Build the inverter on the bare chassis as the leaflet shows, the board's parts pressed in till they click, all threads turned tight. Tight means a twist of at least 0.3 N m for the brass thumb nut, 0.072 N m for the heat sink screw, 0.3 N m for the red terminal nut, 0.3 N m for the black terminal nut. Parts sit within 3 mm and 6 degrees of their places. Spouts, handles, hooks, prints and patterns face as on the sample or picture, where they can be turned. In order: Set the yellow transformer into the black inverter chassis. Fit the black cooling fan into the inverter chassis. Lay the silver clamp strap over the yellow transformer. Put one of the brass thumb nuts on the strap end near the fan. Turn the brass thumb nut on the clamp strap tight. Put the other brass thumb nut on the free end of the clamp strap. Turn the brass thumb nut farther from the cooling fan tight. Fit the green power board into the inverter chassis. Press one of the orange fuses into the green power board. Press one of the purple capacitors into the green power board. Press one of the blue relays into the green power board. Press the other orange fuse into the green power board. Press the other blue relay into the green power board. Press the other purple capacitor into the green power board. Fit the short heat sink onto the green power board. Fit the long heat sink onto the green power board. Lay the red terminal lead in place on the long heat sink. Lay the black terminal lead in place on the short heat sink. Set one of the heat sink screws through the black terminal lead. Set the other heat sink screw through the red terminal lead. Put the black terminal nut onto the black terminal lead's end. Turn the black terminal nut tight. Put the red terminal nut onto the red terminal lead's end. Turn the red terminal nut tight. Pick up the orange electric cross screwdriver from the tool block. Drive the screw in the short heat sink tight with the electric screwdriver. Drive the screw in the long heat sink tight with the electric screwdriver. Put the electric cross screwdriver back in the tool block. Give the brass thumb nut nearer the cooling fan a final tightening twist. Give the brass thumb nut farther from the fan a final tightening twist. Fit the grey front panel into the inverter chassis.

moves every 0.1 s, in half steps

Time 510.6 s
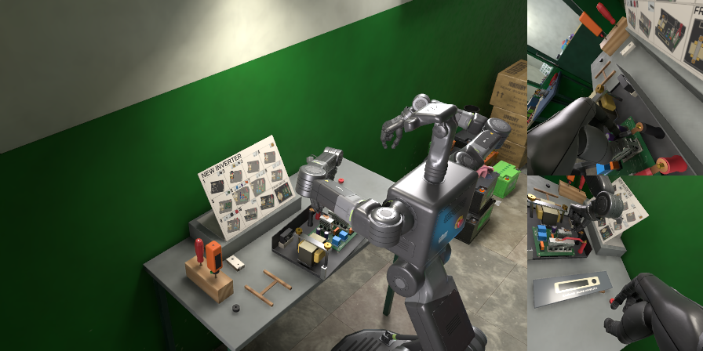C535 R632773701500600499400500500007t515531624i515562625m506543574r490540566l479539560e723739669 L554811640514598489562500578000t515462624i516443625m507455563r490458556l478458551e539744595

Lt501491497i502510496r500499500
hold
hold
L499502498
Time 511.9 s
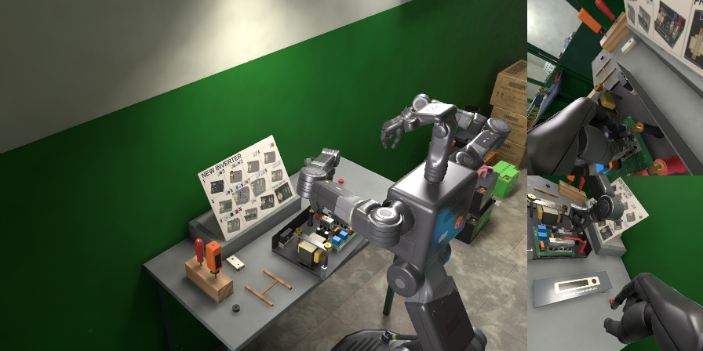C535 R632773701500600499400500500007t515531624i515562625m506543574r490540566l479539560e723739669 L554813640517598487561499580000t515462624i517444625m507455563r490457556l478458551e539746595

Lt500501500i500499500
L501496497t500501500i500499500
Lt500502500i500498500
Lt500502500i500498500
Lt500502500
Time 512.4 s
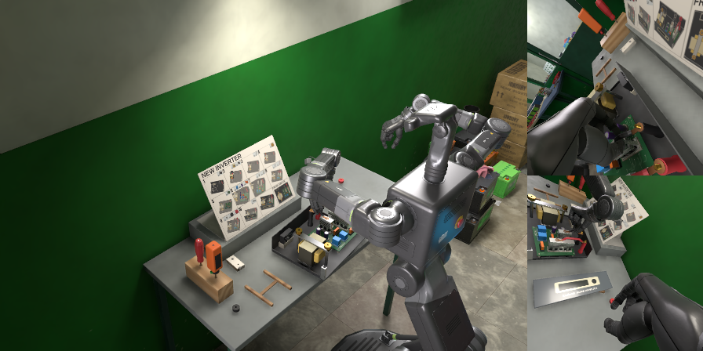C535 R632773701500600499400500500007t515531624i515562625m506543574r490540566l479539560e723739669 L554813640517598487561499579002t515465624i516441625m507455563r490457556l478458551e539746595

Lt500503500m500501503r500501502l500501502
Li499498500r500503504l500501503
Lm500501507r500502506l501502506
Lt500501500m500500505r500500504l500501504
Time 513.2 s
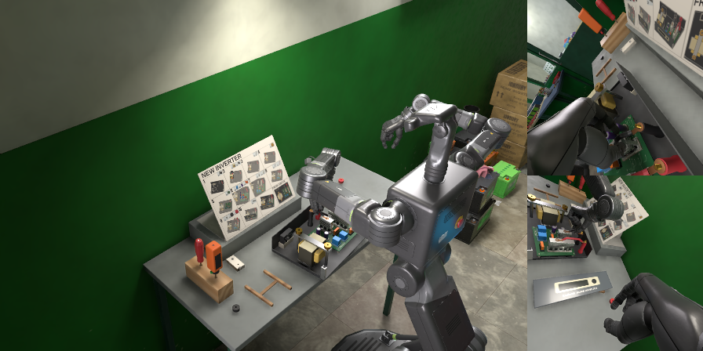C535 R632773701500600499400500500007t515531624i515562625m506543574r490540566l479539560e723739669 L554812640517598487561500579006t515468624i516438625m507456572r490459564l478460558e539745595

L500466496m499500502r500500502l501500501
L498462497m500500502e499474503
L501468497e502472503
L501482497m500500501l500501501e504480502
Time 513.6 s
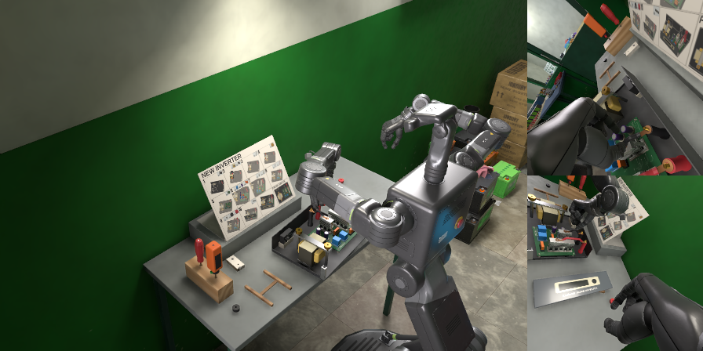C535 R632773701500600499400500500007t515531624i515562625m506543574r490540566l479539560e723740669 L554806640517598488561499579006t515468624i516437625m506456574r490459565l479460559e539741595

Le504492502
hold
L501500497
hold
Lt500505502i499494502
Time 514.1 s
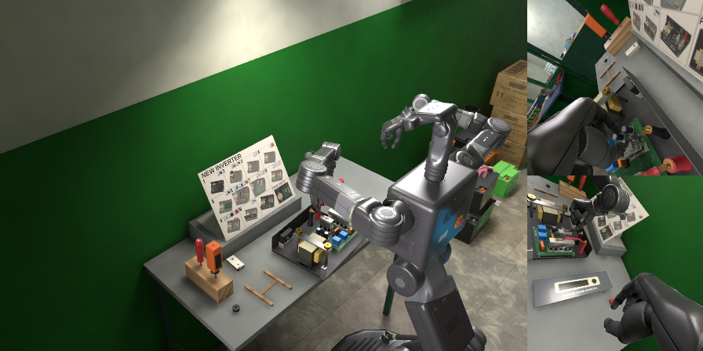C535 R632773701500600499400500500007t515531624i515562625m506543574r490540566l479539560e724739669 L554805640517598487561499579006t515468624i516437625m506456574r490459566l478461559e539740595

Lt500518503i498480503
Lt500533501i499467500
Lt500537498i500466497
Lt501527496i501477496
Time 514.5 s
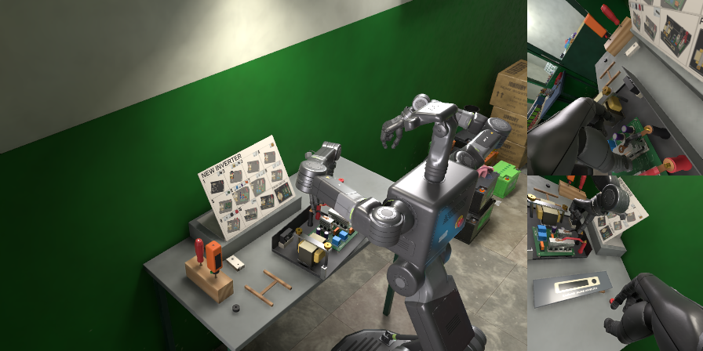C535 R632773701500600499400500500007t515531624i515562625m506543574r490540566l479539560e724739669 L554805640517598487561499579053t514499626i514405626m506456574r490459566l478461559e539740595

hold
hold
hold
L497476495t500493501i500503501
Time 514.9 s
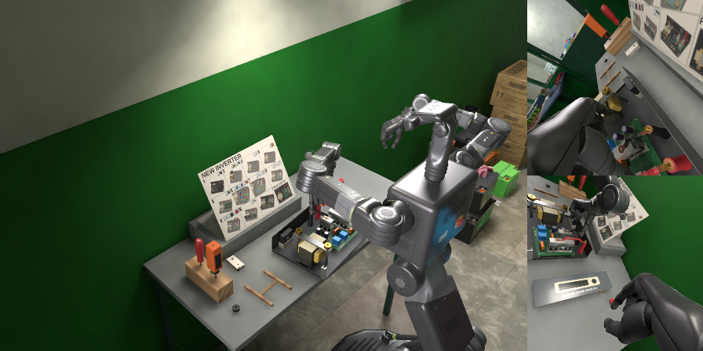C535 R632773701500600499400500500007t515531624i515562625m506543574r490540566l479539560e724739669 L554805640517598487561499579071t515512623i515395624m506456574r490459566l478461559e539740595

L488458493t500487501i500508501e496464498
L454474487502502503500t500486500i500511501e484464486
L421502477503506505500t500488494i500512498e474464474
L403516472503506505500t500488488i500512491e473464472
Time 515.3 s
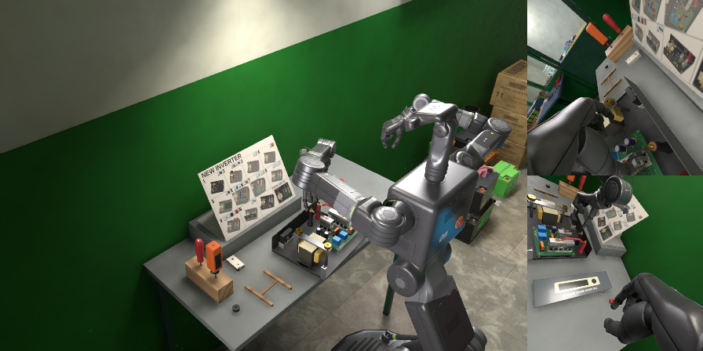C535 R633773701500600499400500500007t515531624i515562625m506543574r490540566l479539560e724739669 L548801639515598488562500579052t516498624i515405625m506456574r490459566l478461559e535732591

L398522468502504503500t500488484i500513484e471478469
L402522463505504504500t500490488i501511485e464488462
L408522457505506504500t501488493i501510491
L411522450503506505500t501490497i501511497
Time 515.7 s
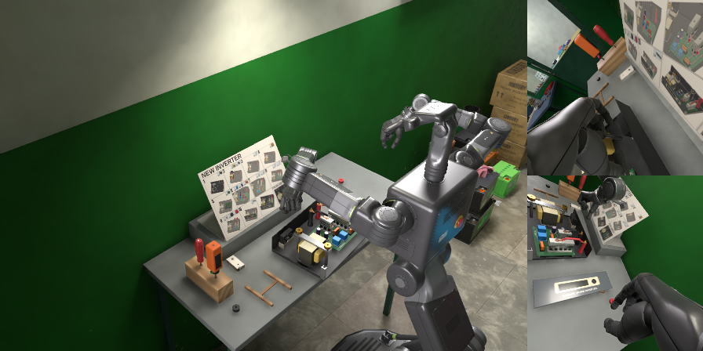C535 R632773701500600499400500500007t515531624i515562625m506543574r490540566l479539560e724739669 L524806631512599491565499576027t516482607i516424608m506456574r490459566l478461559e527729582

L412524445504506507500t501489499i501511500
L415524441504506507500t500499500i500500499
L418524439506506506500t500500499i500501499m500500498r500500499l501500499
L421524436505506504500t500504500i501504500m500500501r500501501l501500500
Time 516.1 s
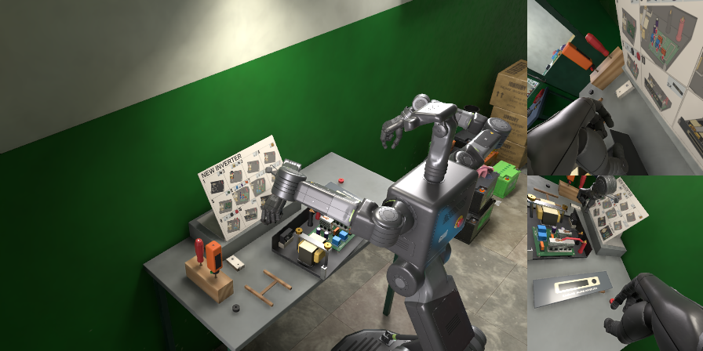C535 R632773701500600499400500500007t515531624i515562625m506543574r490540566l479539560e724739669 L505812619508599493569500573017t517475606i517430607m506456574r490459565l479461559e518730570

L422524431503506505500t500499500i500504501m500500501
L426526426504506507500t500497501i500504501r500500501l500500501
L431524426506506506500i500502500
L437524420505506504500t500496500e472518416
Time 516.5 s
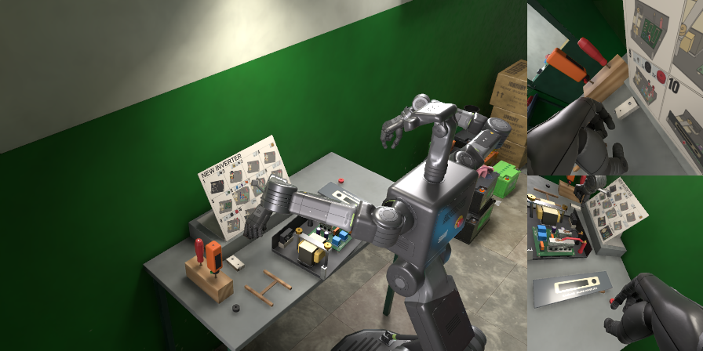C535 R632773701500600499400500500007t515531624i515562625m506543574r490540566l479539560e724739669 L489818604504600496572500570012t517473607i517435608m506456574r490460566l479461560e511732555

L442524414505506504500t500500499i500502499e477528408
L451524413505504504500t501498498i501505498m500500498r500500498l500500498e483522414
L458522420503504505500t500501500i500501500m500501500r500500499l500500499e490522414
L471520440503504505500t500498500i500502500m500500499e495520437
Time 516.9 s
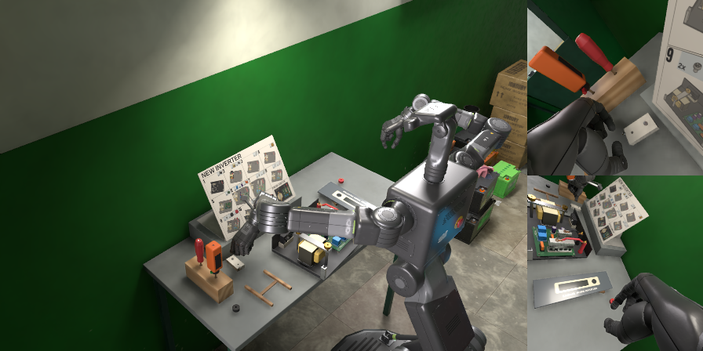C535 R632773701500600499400500500007t515531624i515562625m506543574r490540566l479539560e724739669 L477823586501600499574500567009t517471605i518438607m506457573r490460565l479461559e507737536

L482518461t500499501i499498501m500500501r500500501l500500501e498514461
L492506484
L498504494i500498500
hold
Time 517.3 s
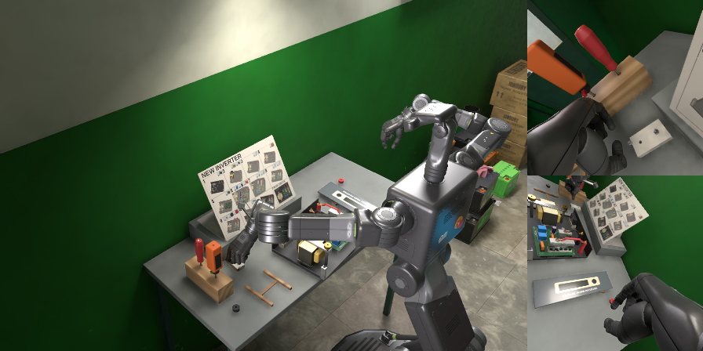C535 R632773701500600499400500500007t515531624i515562625m506543574r490540566l479539560e724739669 L475826581500600500575500566009t517470606i518436608m506457574r490460566l478461560e507739531

hold
hold
hold
L506518491
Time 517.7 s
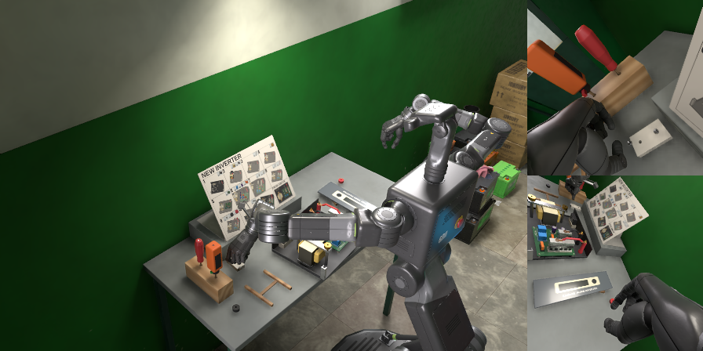C535 R632773701500600499400500500007t515531624i515562625m506543574r490540566l479539560e724739669 L475826581500600500575500566009t517470606i518436608m506457574r490460566l478461560e507739531

L513538482
L516550480
L514552484
L508546490e503536493
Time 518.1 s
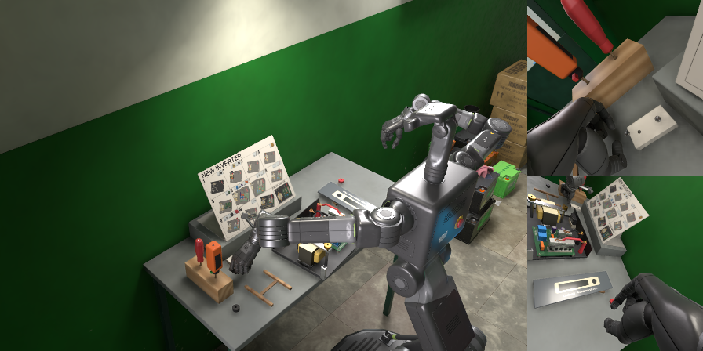C535 R632773701500600499400500500007t515531624i515562625m506543574r490540566l479539560e724739669 L478836578500600500575500566009t517470606i518436608m506457574r490460566l478461560e507744530

L502534496e503530501
L501518497e502514499
hold
hold
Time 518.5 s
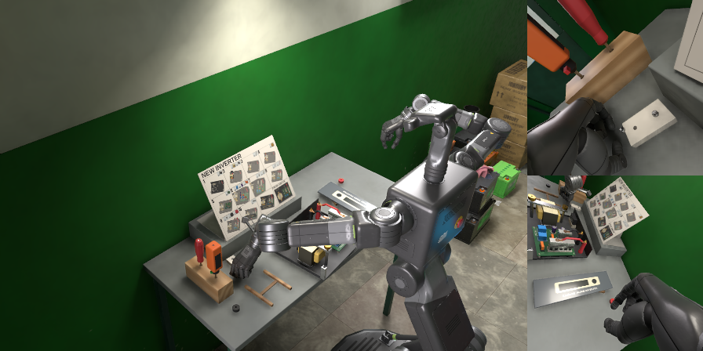C535 R632773701500600499400500500007t515531624i515562625m506543574r490540566l479539560e724739669 L478840578500600500575500566009t517470606i518436608m506457574r490460566l478461560e507748530

hold
hold
hold
hold
L500500500
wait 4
L499502498
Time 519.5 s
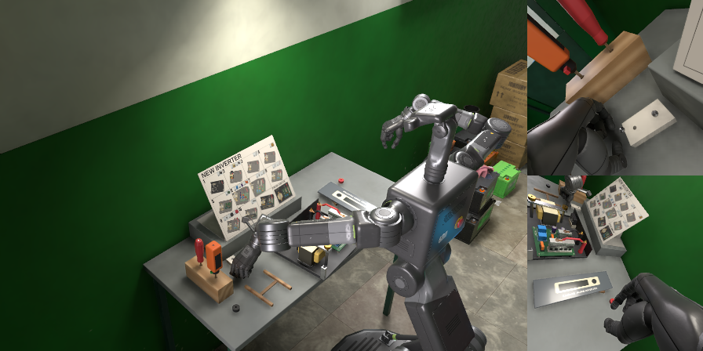C535 R632773701500600499400500500007t515531624i515562625m506543574r490540566l479539560e724739669 L478840578500600500575500566009t517470606i518436608m506457574r490460566l478461560e507748531

hold
L500502500
L500502500
L501504497
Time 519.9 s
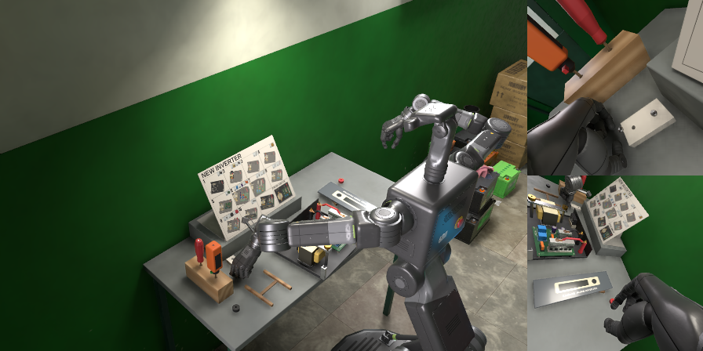C535 R632773701500600499400500500007t515531624i515562625m506543574r490540566l479539560e724739669 L478841578500600500575500566009t517470606i518436608m506457574r490460566l478461560e507749531

hold
L501502497
L500502500
L500504500
L502498499
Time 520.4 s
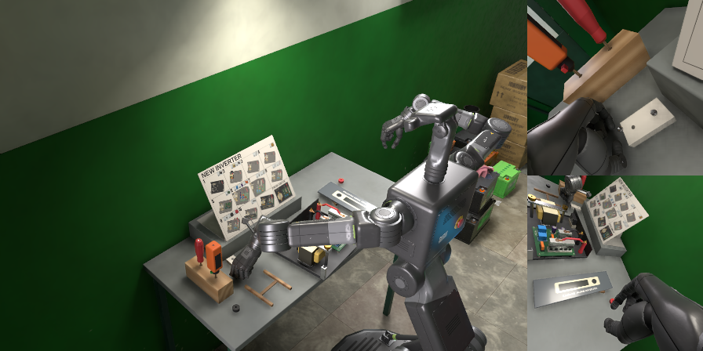C535 R633773701500600499400500500007t515531624i515562625m506543574r490540566l479539560e724739669 L478842578500600500575500566009t517470606i518436607m506457574r490460566l478461560e507749531

hold
hold
L499500498
hold
hold
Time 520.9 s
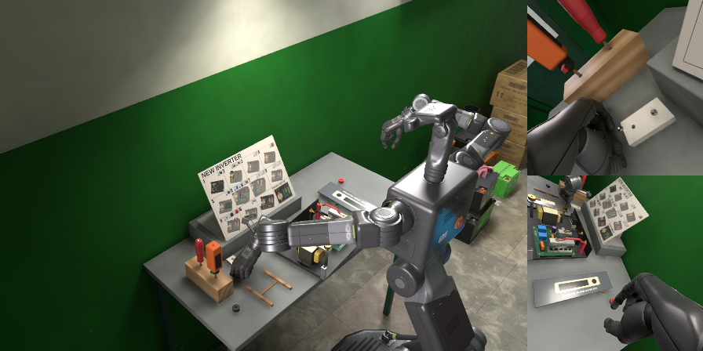C535 R632773701500600499400500500007t515531624i515562625m506543574r490540566l479539560e724739669 L478842578500600500575500566009t517470606i518436607m506457574r490460566l478461560e507749531

L500488500t500499500
L500476500t500496499i500503499m500500499r500500499l500500499
L498470501t501494498i501505498m500500497r500500497l501500497
L495472503t501494498i501506498
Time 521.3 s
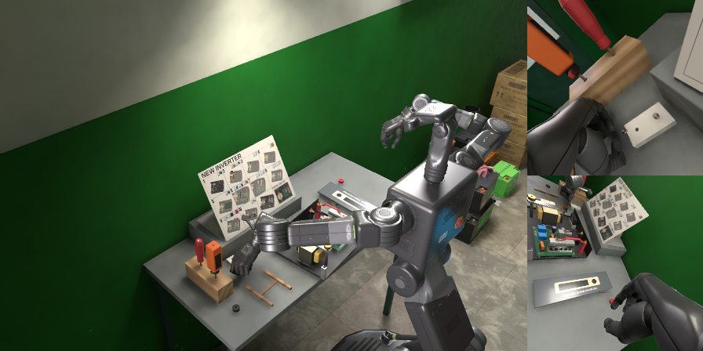C535 R632773701500600499400500500007t515531624i515562625m506543574r490540566l479539560e724739669 L478837578500600500575500566003t518466605i518439606m506457572r490460564l479461558e507747530

L491482508t500502501i500499501m500500501r500500501l500500501
L487494513t500501501i500500501m500500502r500500501l500500501
L488502515t499504502i499497502m500500502r500500502l500500502
L492506510m500500501
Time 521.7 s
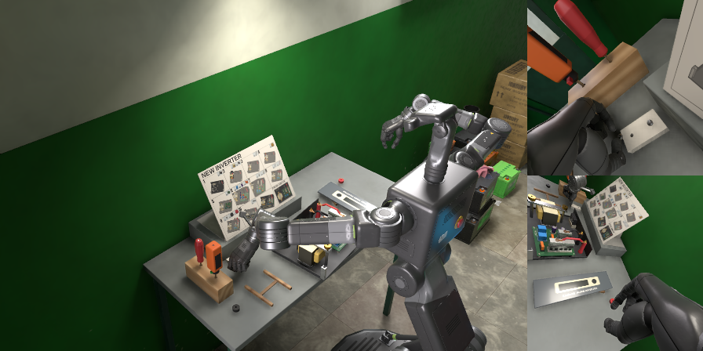C535 R632773701500600499400500500007t515531624i515562625m506543574r490540566l479539560e724739669 L476836581500600500575500566004t518467606i518439607m506457573r490460565l479461559e507747532

L496506505t500502500
hold
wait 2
L501500497
hold
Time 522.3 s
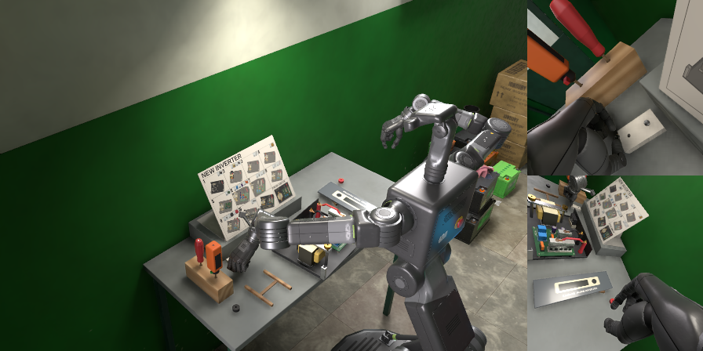C535 R632773701500600499400500500007t515531624i515562625m506543574r490540566l479539560e724739669 L475837582500600500575500566006t518468606i518438608m506457574r490460566l479461559e507748533

L501502497502502499500
hold
L500498500500500500500
L500498500
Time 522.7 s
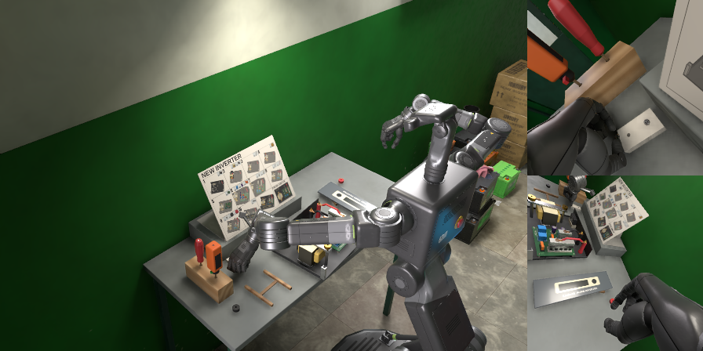C535 R632773701500600499400500500007t515531624i515562625m506543574r490540566l479539560e724739669 L476837582500600500575500566006t518468606i518438608m506457574r490460566l479461559e507748532

Lt500498500i501503500
Lt500495500i501505500
hold
Li500505500
